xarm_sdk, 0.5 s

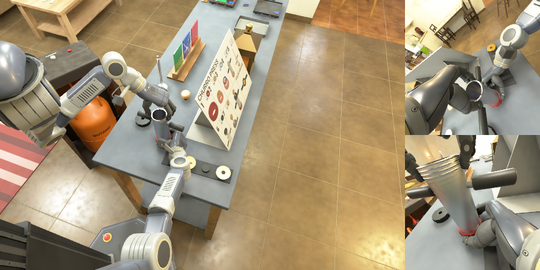R 350 340 19, -48 61 -63, 77 64 4, 60, tips 15 12 124, 24 87 128, 6 86 125, -10 42 56, -22 42 51. L 350 345 170, 0 0 -100, -92 39 0, 49, tips 16 -13 124, 24 -77 125, 5 -76 125, -10 -43 56, -22 -42 51. Base. Camera 309 -202 874, 19 50 -84, 95 -31 3
right.set_servo_cartesian([350.4, 340.4, 19.1, 176.5, -51.1, 132.4])
right.set_gripper_position(528)
right.move_thumb(15.3, 12.0, 124.5)
right.move_index(23.8, 87.2, 128.0)
right.move_middle(6.4, 86.0, 125.1)
right.move_ring(-10.4, 42.1, 55.9)
right.move_little(-21.9, 41.6, 50.8)
left.set_servo_cartesian([349.8, 345.3, 170.2, 179.9, 0.0, -112.9])
left.set_gripper_position(434)
left.move_thumb(15.6, -12.6, 124.4)
left.move_index(24.2, -77.0, 125.2)
left.move_middle(5.3, -76.5, 125.2)
left.move_ring(-9.8, -42.8, 56.1)
left.move_little(-22.0, -41.7, 50.9)
base.move(0.0, 0.0, 0.0)

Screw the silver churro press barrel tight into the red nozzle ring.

right.set_servo_cartesian([350.9, 340.4, 19.4, 176.7, -51.1, 132.3])
right.set_gripper_position(394)
right.move_thumb(16.6, 48.2, 115.5)
right.move_index(22.8, 78.4, 128.3)
right.move_middle(5.9, 57.6, 117.4)
right.move_ring(-10.6, 42.3, 55.7)
right.move_little(-21.2, 40.8, 51.5)
left.set_servo_cartesian([348.1, 343.8, 168.3, 180.3, -0.1, -174.2])
left.set_gripper_position(301)
left.move_thumb(16.5, -37.1, 120.3)
left.move_index(23.0, -62.4, 122.7)
left.move_middle(5.2, -63.9, 122.6)
left.move_ring(-9.9, -43.0, 56.1)
left.move_little(-21.7, -41.7, 50.8)
base.move(0.1, -0.2, 0.0)
